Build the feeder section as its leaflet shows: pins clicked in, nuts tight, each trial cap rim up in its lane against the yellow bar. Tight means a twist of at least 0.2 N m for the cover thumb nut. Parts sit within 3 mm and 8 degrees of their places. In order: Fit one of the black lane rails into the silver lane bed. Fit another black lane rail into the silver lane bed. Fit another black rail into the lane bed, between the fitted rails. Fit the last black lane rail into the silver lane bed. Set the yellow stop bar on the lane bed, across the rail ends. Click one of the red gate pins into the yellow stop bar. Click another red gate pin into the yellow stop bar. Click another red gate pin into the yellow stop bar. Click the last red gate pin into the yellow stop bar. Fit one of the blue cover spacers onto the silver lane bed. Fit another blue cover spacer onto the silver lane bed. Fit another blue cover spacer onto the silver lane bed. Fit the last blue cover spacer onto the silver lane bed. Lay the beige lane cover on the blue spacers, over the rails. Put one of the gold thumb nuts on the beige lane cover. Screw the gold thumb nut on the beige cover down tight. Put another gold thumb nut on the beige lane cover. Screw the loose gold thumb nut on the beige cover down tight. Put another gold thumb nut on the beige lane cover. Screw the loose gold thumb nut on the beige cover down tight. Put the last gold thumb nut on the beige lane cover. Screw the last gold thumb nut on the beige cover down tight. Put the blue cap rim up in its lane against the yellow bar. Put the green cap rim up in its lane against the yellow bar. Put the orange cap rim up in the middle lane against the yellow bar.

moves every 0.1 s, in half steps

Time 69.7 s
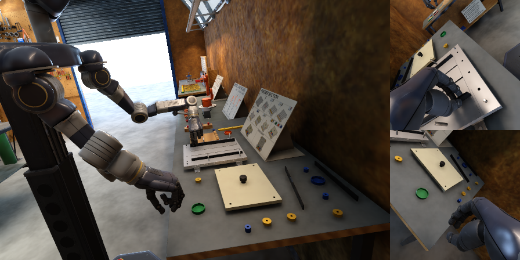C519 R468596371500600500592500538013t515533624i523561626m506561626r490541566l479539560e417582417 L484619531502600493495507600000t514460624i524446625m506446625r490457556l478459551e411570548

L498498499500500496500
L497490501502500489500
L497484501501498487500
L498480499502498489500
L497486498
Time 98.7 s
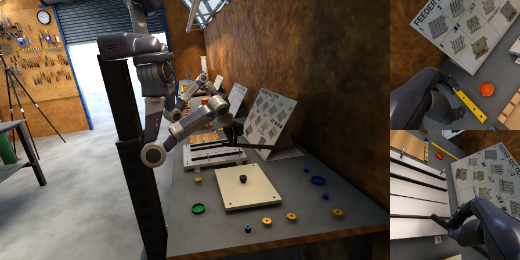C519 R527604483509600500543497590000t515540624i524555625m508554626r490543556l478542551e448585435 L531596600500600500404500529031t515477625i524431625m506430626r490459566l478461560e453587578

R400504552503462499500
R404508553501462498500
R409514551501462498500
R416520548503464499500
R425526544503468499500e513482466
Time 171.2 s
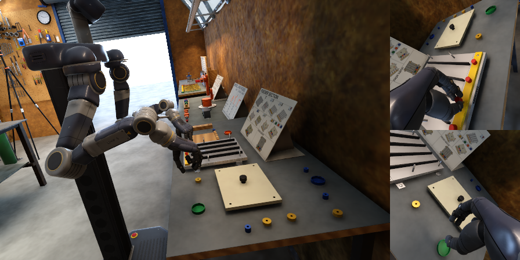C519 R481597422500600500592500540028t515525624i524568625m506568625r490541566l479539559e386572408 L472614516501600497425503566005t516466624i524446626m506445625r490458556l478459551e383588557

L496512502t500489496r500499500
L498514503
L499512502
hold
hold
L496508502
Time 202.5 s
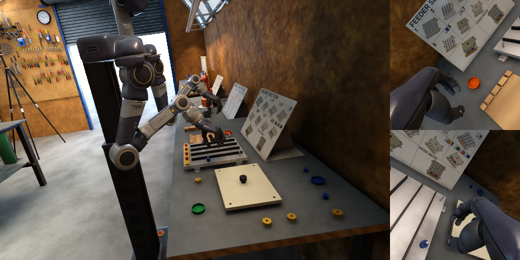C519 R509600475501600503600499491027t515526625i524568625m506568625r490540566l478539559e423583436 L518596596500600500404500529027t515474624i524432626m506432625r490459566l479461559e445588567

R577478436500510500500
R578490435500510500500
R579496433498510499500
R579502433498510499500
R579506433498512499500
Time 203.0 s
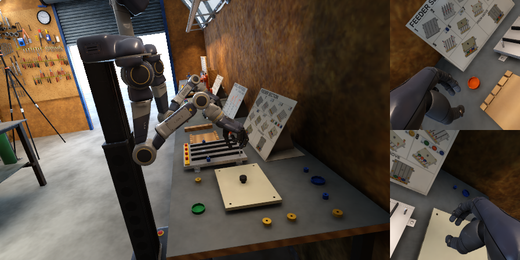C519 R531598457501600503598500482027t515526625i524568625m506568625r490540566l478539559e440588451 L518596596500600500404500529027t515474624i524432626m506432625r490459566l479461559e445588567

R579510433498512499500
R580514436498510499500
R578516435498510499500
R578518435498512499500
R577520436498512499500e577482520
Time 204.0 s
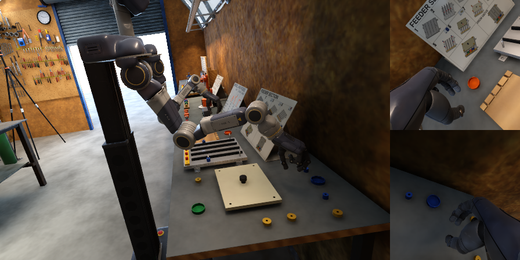C519 R574609420500600502593501464027t515526625i524568625m506568625r490540566l478539559e482579459 L518596596500600500404500529027t515474624i524432626m506432625r490459566l479461559e445588567

R569530443497510498500
R562528450497508498500
R549526459497508498500
R538524467498506499500
R528522477498504499500
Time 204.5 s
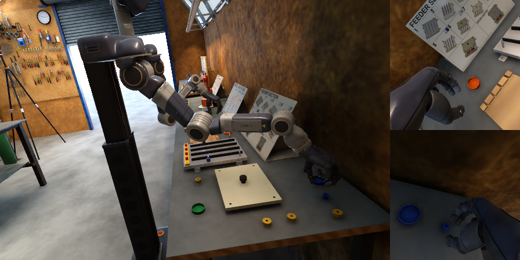C519 R590616407500600501590501457027t515526625i524568625m506568625r490540566l478539559e496569451 L518596596500600500404500529027t515474624i524432626m506432625r490459566l479461559e445588567

R515518486
R506510494498502499500
R500502500
hold
hold
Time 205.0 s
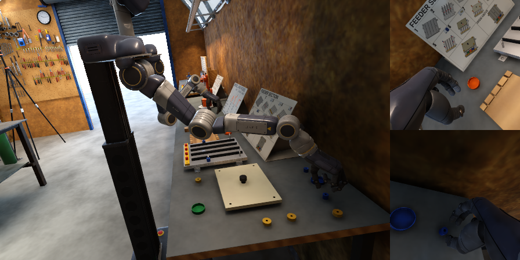C519 R592619405500600500590500455027t515526625i524568625m506568625r490540566l478539559e498567449 L518596596500600500404500529027t515474624i524432626m506432625r490459566l479461559e445588567

R501512503
R501526505
R500532504
R499530502
R497524501
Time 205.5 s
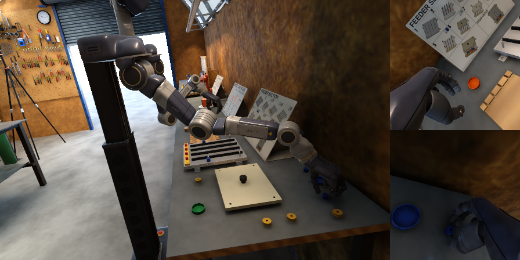C519 R593626406500600500590500456027t515526625i524568625m506568625r490540566l478539559e498567448 L518596596500600500404500529027t515474624i524432626m506432625r490459566l479461559e445588567

R498516499
R498508499
hold
R497498501
Rt500505499i500497500m500497500
Rt500506499i500496500m500496500
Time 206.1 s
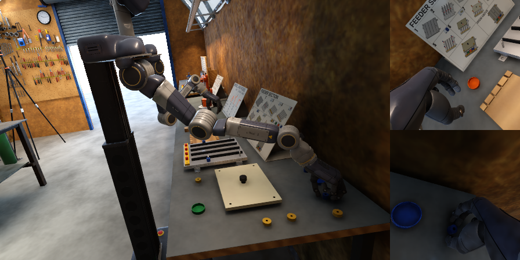C519 R593628406500600500590500455025t515527624i524567625m506567625r490540566l478539559e498567448 L518596596500600500404500529027t515474624i524432626m506432625r490459566l479461559e445588567

Rt500505500i500496500m500496500
Rt500503500i500496500m500496500
Rt500503500i500496500m500496500
Rt500504500i500496500m500496500
Ri500496500m500496500
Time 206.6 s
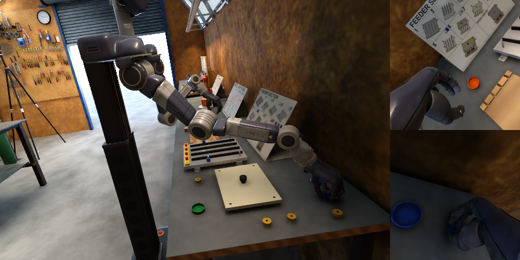C519 R593628406500600500590500455013t515533624i524561625m506561625r490540566l478539559e498567448 L518596596500600500404500529027t515474624i524432626m506432625r490459566l479461559e445588567

Rt500499500i500496500m500501500
Rt500502500i499500500m500499500
Rt501507498i499499499m500497499r500500499l501500499
Rt501508498r500500497l501500497
Rt500506499
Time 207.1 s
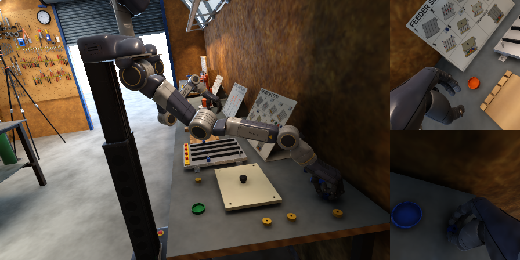C519 R593628406500600500590500455011t515534624i523560625m507561626r490540565l479539558e498567448 L518596596500600500404500529027t515474624i524432626m506432625r490459566l479461559e445588567

Rt500506499i500497500m500496499r500500497l500500497
Rt500506498r500500497
Rm499496498l500501498
R497496501t500507498i499497499r500501498l500501498
R492480505r500501498
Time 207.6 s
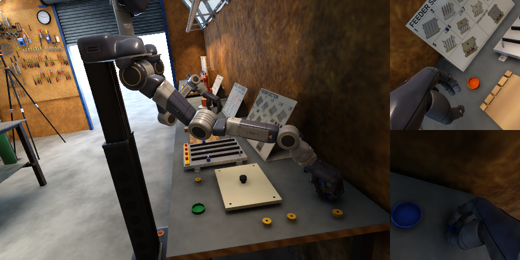C519 R593628406500600500590500455011t515534624i524559626m506561625r490540560l478540554e498567448 L518596596500600500404500529027t515474624i524432626m506432625r490459566l479461559e445588567

R486462515498496499500l500501498
R471454537498492499500
R454458559500488500500r500501499
R443464573502486501500t500508498m500496499r500501499
R439470580502484501500t500509497m500495498r500501498l500500499
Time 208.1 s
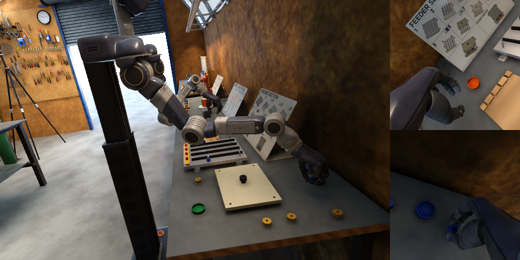C519 R585618418501600499593499463010t515534625i523559625m506561625r490541558l478541553e488575456 L518596596500600500404500529027t515474624i524432626m506432625r490459566l479461559e445588567

R437474583502484501500
R437478583501484503500i500497499r500501498l500501499
R437482583501484503500
R436484585500484500500
R436486585502484501500
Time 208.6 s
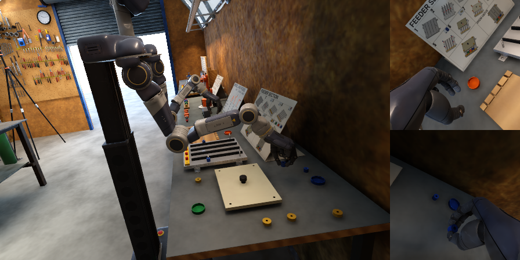C519 R568612441501600499597499477010t515535624i524559625m506561625r490543556l478542551e469584461 L518596596500600500404500529027t515474624i524432626m506432625r490459566l479461559e445588567

R437488583502484501500
R438490586502484501500
R436490585501484503500
R437492583501484503500
R437494583502484501500
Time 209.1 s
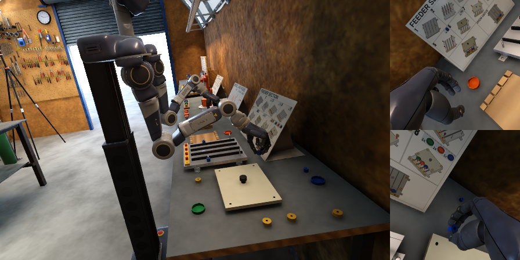C519 R552609465500600499600499492010t515535624i524559625m506561625r490543556l478542551e454588458 L518596596500600500404500529027t515474624i524432626m506432625r490459566l479461559e445588567

R441496577502484501500
R448498569500486500500
R457500558500490500500
R464502546502492501500
R475506531502492501500
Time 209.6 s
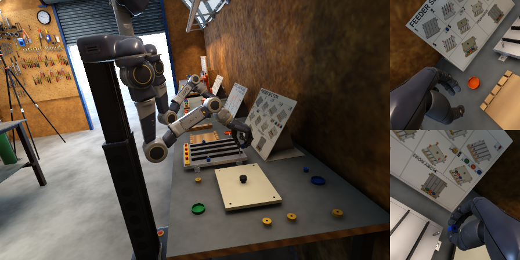C519 R539608483501600500600499503010t515535624i524559625m506561625r490543556l478542551e446589454 L518596596500600500404500529027t515474624i524432626m506432625r490459566l479461559e445588567

R483508520
R490504508
hold
hold
hold
R498502499501498498500
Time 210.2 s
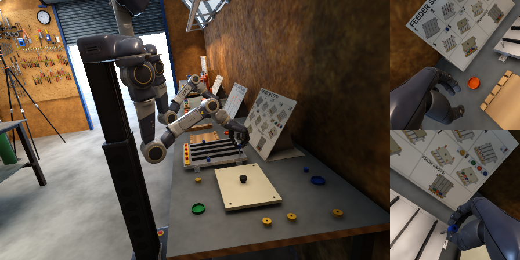C519 R537610486500600500600500505010t515535624i524559625m506561625r490543556l478542551e445589453 L518596596500600500404500529027t515474624i524432626m506432625r490459566l479461559e445588567

R495506501503498495500
R493508500504500493500
R496508500
R498508499
R498510499
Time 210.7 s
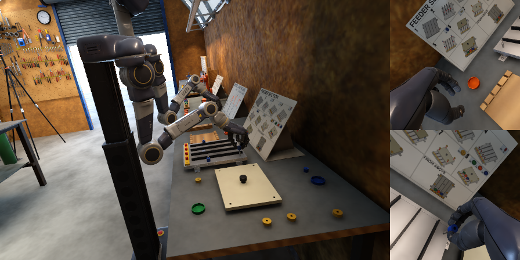C519 R536612486504600502600496506010t515535624i524559625m506561625r490543556l478542551e442589451 L518596596500600500404500529027t515474624i524432626m506432625r490459566l479461559e445588567

R498510499
R498510499
R498510499t500507498i499496499
R497510498
R497510498
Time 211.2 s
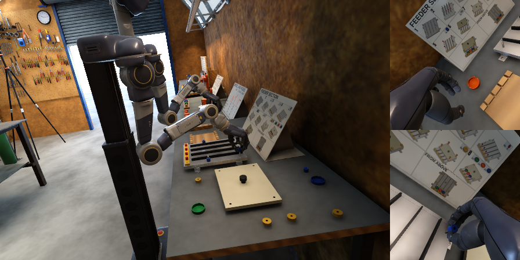C519 R536615486504600502600496506010t515535624i524558625m506561625r490543556l478542551e441588450 L518596596500600500404500529027t515474624i524432626m506432625r490459566l479461559e445588567

R498512499
R498512499
R498510499t499505499i499498499m500496499
R498510499r500500501l501499501
R498510499
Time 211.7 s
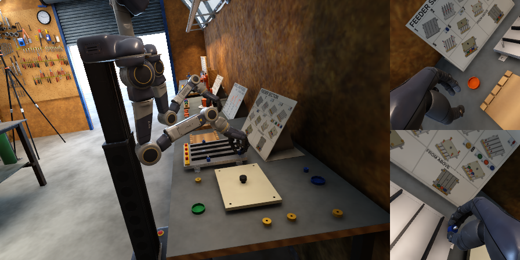C519 R536618486504600502600496506011t514534625i523558625m506561626r490543556l478542551e440588450 L518596596500600500404500529027t515474624i524432626m506432625r490459566l479461559e445588567

R497510498t500506498i500498499r500500502
R497510498
R498510499
R498508499
R498504499
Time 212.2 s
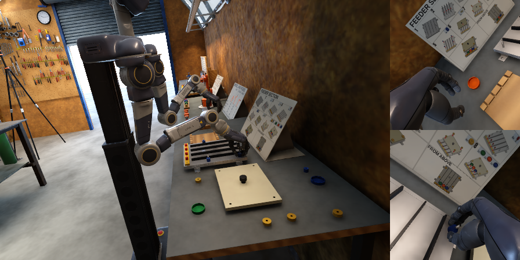C519 R536621486504600502600496506011t514534624i524559625m506561626r490542558l479541552e440588449 L518596596500600500404500529027t515474624i524432626m506432625r490459566l479461559e445588567

hold
Rm500495498
Rt501506499
Rt500503499i500499500m500497499
Rt500501500i500499500m500499500
Rt500499500i500501500m500502500
Rt500497500i500503500m500503500
Rt500496500i500504500m500504500
Rt500493500i500506500m500505500r500499502l500499501
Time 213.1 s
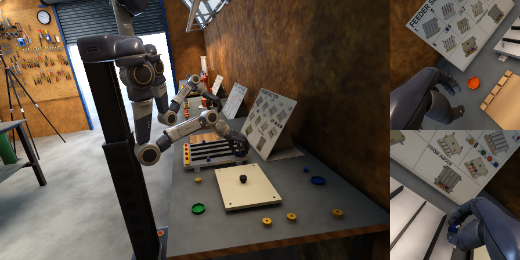C519 R536621486504600502600496506015t514533624i524561625m506564626r490542558l479541552e440588449 L518596596500600500404500529027t515474624i524432626m506432625r490459566l479461559e445588567

Rt500492500i500505500r500498504l500499504
Rt501492500i500504500r500499504
Rr500499505
Rt501496500r500499503l500500502
R498488499t501497501r500500502
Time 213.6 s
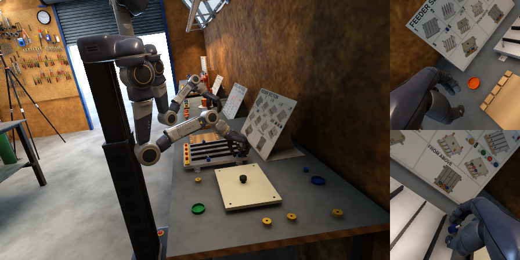C519 R536621486504600502600496506028t515525624i524567625m506568626r490540565l478540557e440588449 L518596596500600500404500529027t515474624i524432626m506432625r490459566l479461559e445588567

R499460497r500500501l500500502
R507436488t500501500i500501500l501499502
R524426468t499503500
R543436447499500502500
R563464433
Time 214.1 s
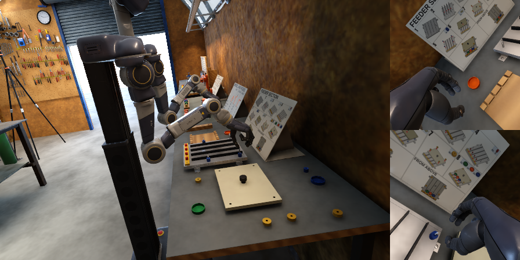C519 R541606480504600502600496506028t515525624i524568625m506568626r491540566l479539559e446589454 L518596596500600500404500529027t515474624i524432626m506432625r490459566l479461559e445588567

R578492430498500503500t500501500e564492545
R587508435
R589516443
R593520445500500500500
R594522451
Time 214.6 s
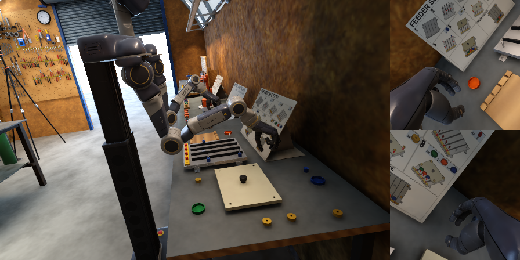C519 R565608463501600501600499507027t515526624i524568625m506568626r491540566l479539559e466585463 L518596596500600500404500529027t515474624i524432626m506432625r490459566l479461559e445588567

R596524455498500499500
R595526461497500501500
R588526466
R576526470
R561524476
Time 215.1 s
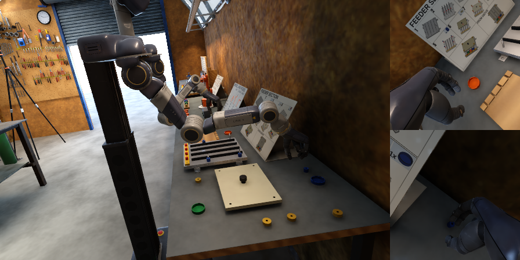C519 R590615452499600501600501507027t515526624i524568625m506568626r491540566l479539559e489574462 L518596596500600500404500529027t515474624i524432626m506432625r490459566l479461559e445588567

R547520484
R529518489
R516516493
hold
hold
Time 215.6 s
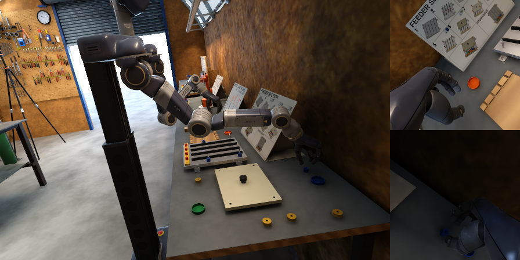C519 R598620449500600500600500507027t515526624i524568625m506568626r491540566l479539559e495569460 L518596596500600500404500529027t515474624i524432626m506432625r490459566l479461559e445588567

hold
R496512500499502502500
R496526500
R497532501
R497530501
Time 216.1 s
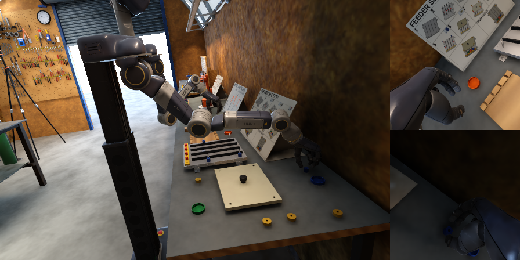C519 R597624449499600500600501506027t515526624i524568625m506568626r491540566l479539559e495569459 L518596596500600500404500529027t515474624i524432626m506432625r490459566l479461559e445588567

R497522498
R497514498
R498508499
hold
hold
Rt500504500i500496500m500495499
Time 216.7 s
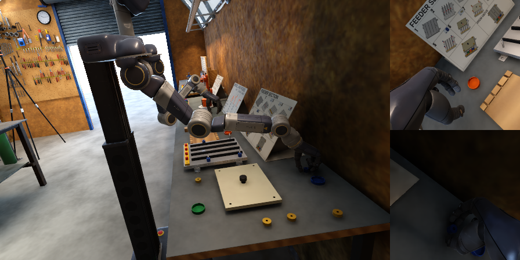C519 R597628449499600500600501506027t515526624i524568625m506568626r491540566l479539559e495569459 L518596596500600500404500529027t515474624i524432626m506432625r490459566l479461559e445588567

Rt500505500m500494499
Rt500505500i500496500m500494500
Rt500504500i500496500m500495500
Rt500504500i500496500m500495500
Rt500504500i500495500m500495500
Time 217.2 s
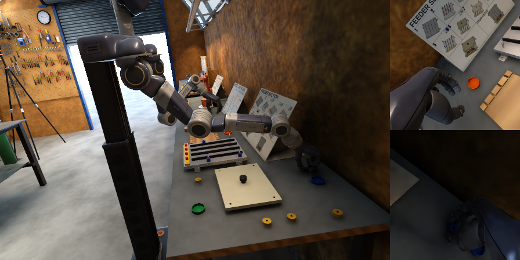C519 R597628449499600500600501506013t515532625i524562625m506559625r491540566l479539559e495569459 L518596596500600500404500529027t515474624i524432626m506432625r490459566l479461559e445588567

Ri500495500m500495500
Ri500499499m500499499
Rt501507498i499499499m500498498r500500499l500500499
Rt501511497i499498499m500497498r500500497l500500497
Rt501510497
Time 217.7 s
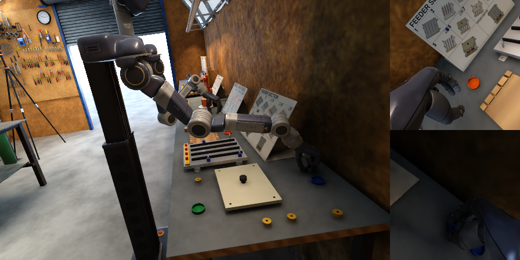C519 R597628449499600500600501506010t515534625i524561625m506558625r491540564l479539558e495569459 L518596596500600500404500529027t515474624i524432626m506432625r490459566l479461559e445588567

Ri499495498m500496498r500500497l501500497
Rm500495498r500500497
Rl501501498
Ri499495499r499500497l500500498
R497494498
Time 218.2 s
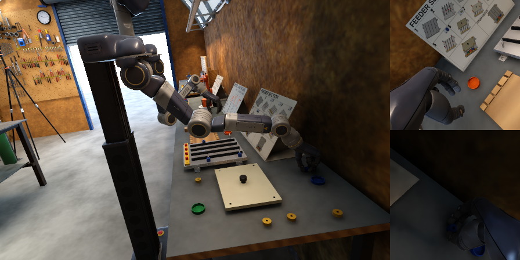C519 R597628449499600500600501506010t516534624i524560625m507557625r491540560l479540554e495569459 L518596596500600500404500529027t515474624i524432626m506432625r490459566l479461559e445588567

R495480488t500508497r500501497l500500498
R492464479
R471450478500496500500
R444442488500494500500t500509498r499501499l500501499
R424448518500494500500
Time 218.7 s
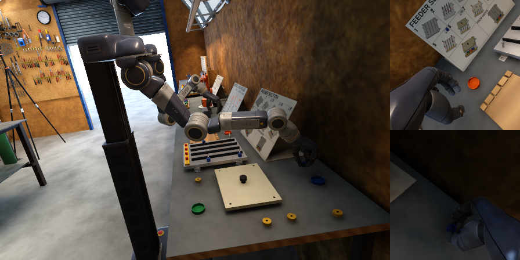C519 R591618445500600500600500508010t516534624i524560625m507557625r490541557l479540552e490573459 L518596596500600500404500529027t515474624i524432626m506432625r490459566l479461559e445588567

R416458548500494500500
R416470567500494500500m499496499r500502499l500501499
R420478576502492501500e435530520
R424484581501492503500
R428486583501494503500
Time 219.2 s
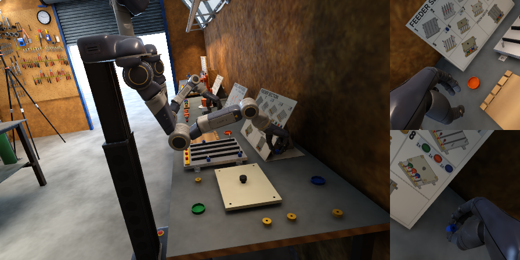C519 R570610463500600499599500514010t515534624i524560625m506557626r490543556l478541551e471583464 L518596596500600500404500529027t515474624i524432626m506432625r490459566l479461559e445588567

R430488587501494503500
R434490589502494501500
R437490591502494501500
R441492593500492500500
R444494595500492500500
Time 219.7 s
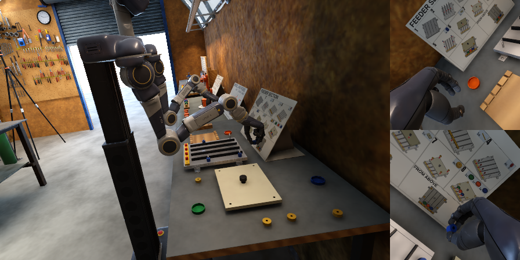C519 R553607488500600499598500520010t515534624i524560625m506557626r490543556l478541551e459587463 L518596596500600500404500529027t515474624i524432626m506432625r490459566l479461559e445588567

R448496597501494503500
R452496597501494503500
R455498599502494501500
R459500601500492500500
R462500600500492500500t499507498i500496499m500497498
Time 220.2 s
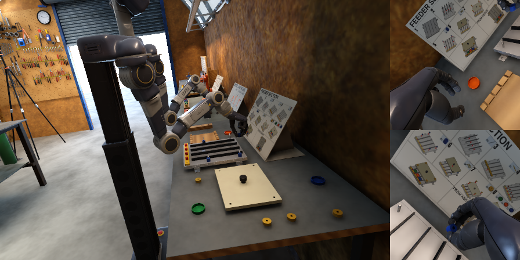C519 R541607516500600499596501526010t515534624i524560625m506557626r490543556l478541551e458586467 L518596596500600500404500529027t515474624i524432626m506432625r490459566l479461559e445588567

R466502594502494501500t499506498i500497499l500500501
R470504587503494499500t499507498r500500501
R476504572
R483506557500496500500i499497499l501500501
R486508540
